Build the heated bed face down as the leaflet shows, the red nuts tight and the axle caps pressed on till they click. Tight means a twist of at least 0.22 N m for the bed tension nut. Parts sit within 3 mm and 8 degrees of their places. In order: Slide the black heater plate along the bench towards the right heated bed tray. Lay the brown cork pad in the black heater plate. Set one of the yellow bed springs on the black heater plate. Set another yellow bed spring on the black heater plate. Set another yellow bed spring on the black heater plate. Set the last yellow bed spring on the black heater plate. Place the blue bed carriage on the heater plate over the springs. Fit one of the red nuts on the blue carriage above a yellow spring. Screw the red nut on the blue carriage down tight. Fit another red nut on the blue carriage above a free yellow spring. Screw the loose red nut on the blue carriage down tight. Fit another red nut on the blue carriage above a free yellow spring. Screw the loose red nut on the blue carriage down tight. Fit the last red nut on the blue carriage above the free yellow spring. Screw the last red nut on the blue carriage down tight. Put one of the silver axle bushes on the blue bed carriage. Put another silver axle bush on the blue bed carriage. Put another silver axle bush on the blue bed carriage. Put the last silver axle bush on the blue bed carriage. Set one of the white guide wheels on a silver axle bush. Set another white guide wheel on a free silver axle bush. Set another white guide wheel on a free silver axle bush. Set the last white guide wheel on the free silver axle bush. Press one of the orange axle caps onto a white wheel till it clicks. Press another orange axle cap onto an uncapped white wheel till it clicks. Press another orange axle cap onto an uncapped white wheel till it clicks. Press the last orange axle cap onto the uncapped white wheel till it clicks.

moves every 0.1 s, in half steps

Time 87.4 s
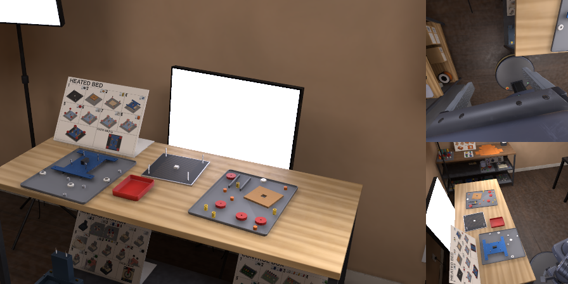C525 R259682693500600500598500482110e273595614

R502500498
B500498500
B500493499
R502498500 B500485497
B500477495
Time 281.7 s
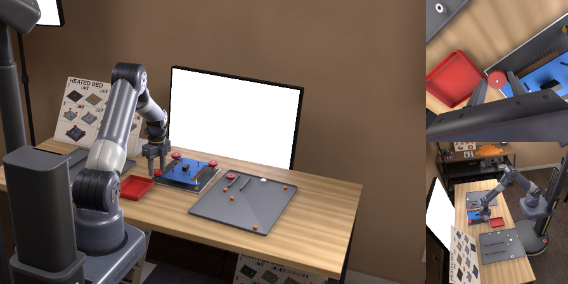C525 R455737684500600500559500581048e440622623

R500498498500392500500
R500498498500390500500
R500500498500390500500
R500500496500392500500
R500498496500392502500
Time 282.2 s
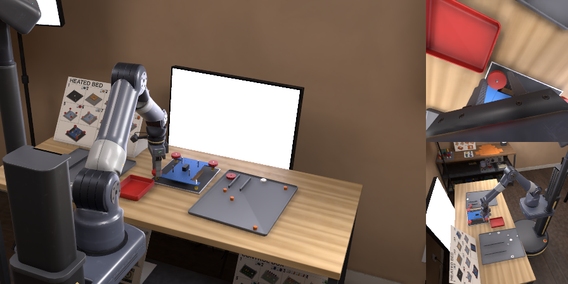C525 R455737684500600499461501592048e440622623

R500498498502392502500
R502498498502398500460
R502498498500432500460
R500498498500470500460
R500498498500492500461
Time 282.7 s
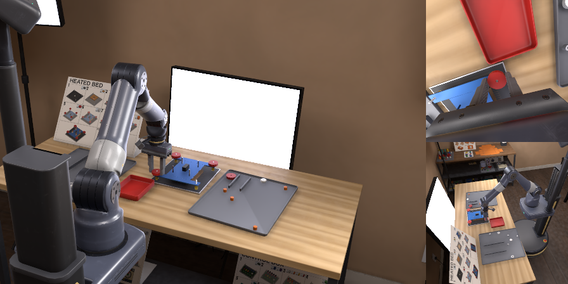C525 R455737684500600500410500543039e440622623

hold
hold
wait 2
R500498498500544500500
R500498498500586500500
R500498498500602500500
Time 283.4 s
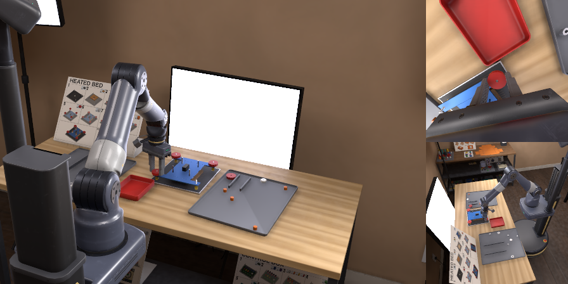C525 R455737684500600500427500568038e440622623

R500498498500604500500
R500498498500602500500
R500498498500602500500
R500498498500604500500
R500498498500606500500
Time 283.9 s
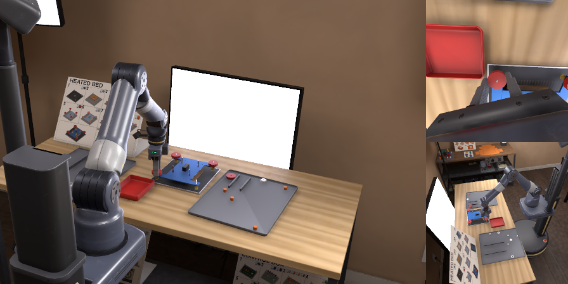C525 R455737684499600500516500599038e440622623

R500498498500604500500
R500498498498602500500
R500498498498604500500
R500498496500604500500
R500498496500606500500
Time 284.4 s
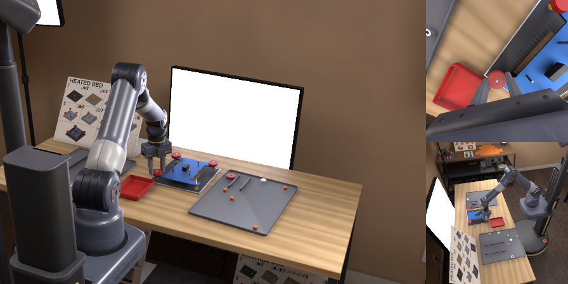C525 R455737684500600501591500542038e440622623

R500498496500604500500
R500498496500604500500
R500498496500606500500
R500498496500604500500
R500498496500602500500
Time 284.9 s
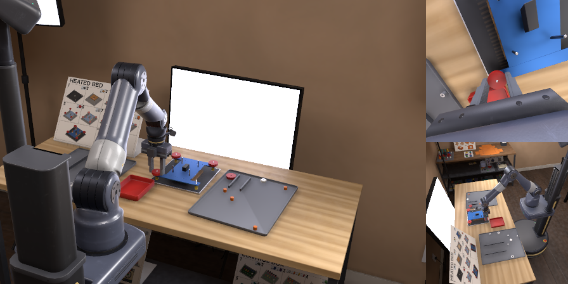C525 R455737684500600501585500448038e440622623

R500498496500604500500
R500498496500606500500
R500498498500606500500
R500498498500604500500
R500498498500604500500
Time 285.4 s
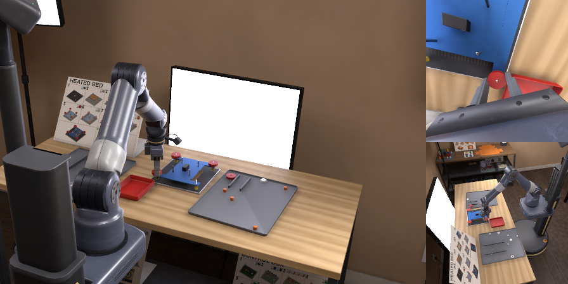C525 R455737684501600500503500400038e440622623

R500498498500602500500
R500498498500604500500
R500498498500604500500
R500498498500604500500
R500498498500604500500
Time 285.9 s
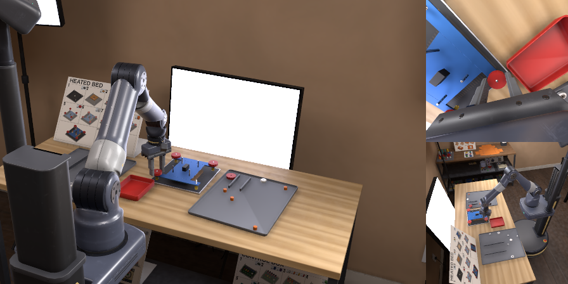C525 R455737684501600500419500441038e440622623

R500498498500606500500
R500498498500598500500
R500498498500560500500
R500498498500522500500
hold
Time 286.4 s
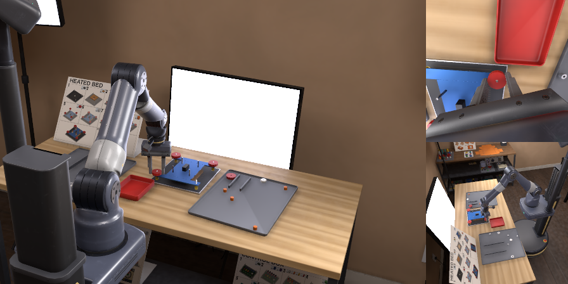C525 R455737684500600500400500503038e440622623

hold
R500498498500490502515
R500498498500476502510
R500498498500442500500
R500500498500408500500
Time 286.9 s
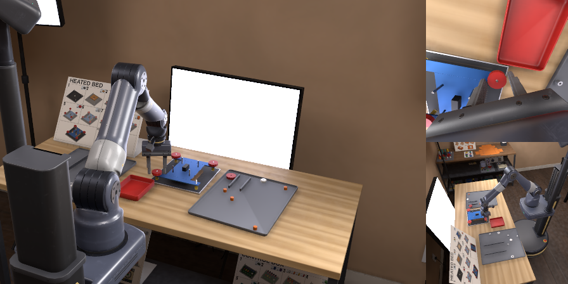C525 R455737684500600500402500482048e440622623

R500500498500392500500
R500498498500392500500
R500498496500392502500
R500498496500392502500
R502498498500392500500
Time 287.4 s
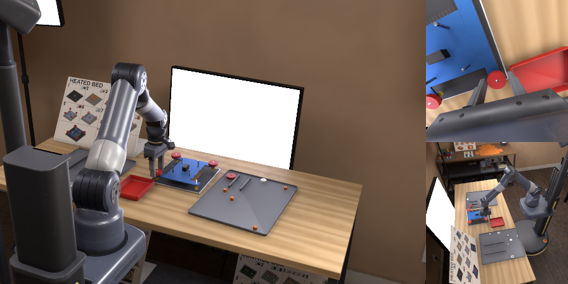C525 R455737684500600500465500407048e440622623

R500498500500392500500
R500498498500390500500
R500498498500392500500
R500498498500390500500
R500500498500392502500
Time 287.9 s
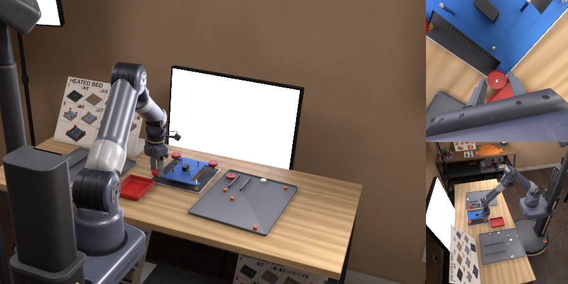C525 R455737684501600500561499421048e440622623

R500500498500390502500
R502498498500392500500
R500498498502390500500
R500498498500392500500
R500498498500392500500
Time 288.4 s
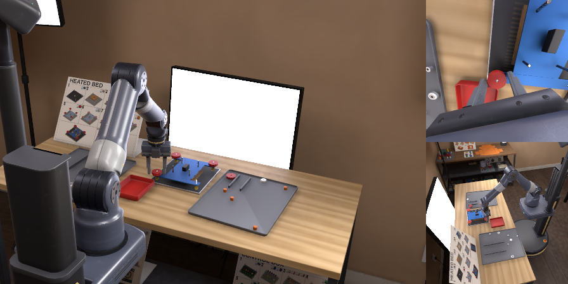C525 R455737684500600500599500512048e440622623

R500498498500390500500
R500498498500392500500
R500498498500392500500
R500498498500392500500
R500498498500392500500
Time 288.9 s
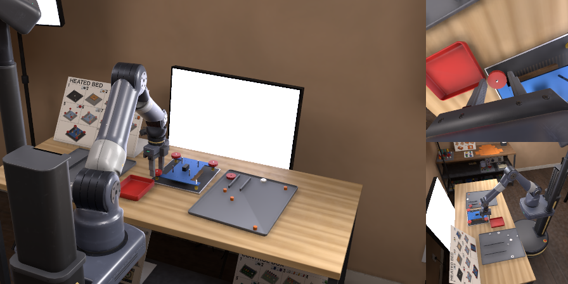C525 R455737684500600500540500592048e440622623

R500498498500392502500
R500500498500392502500
R500500498500390500500
R500498498502392500500
R500498498502390500500
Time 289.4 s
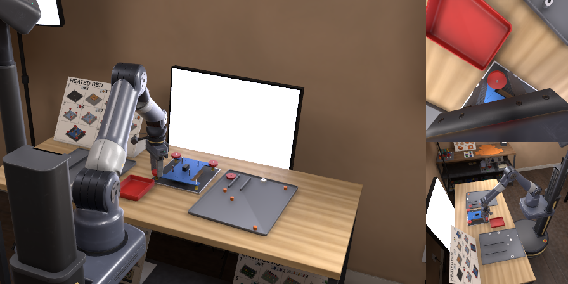C525 R455737684500600500442500582048e440622623

R502498496500398500460
R500498498500432500460
R500498498500470500460
R500498498500490500490
R500498498500498500490
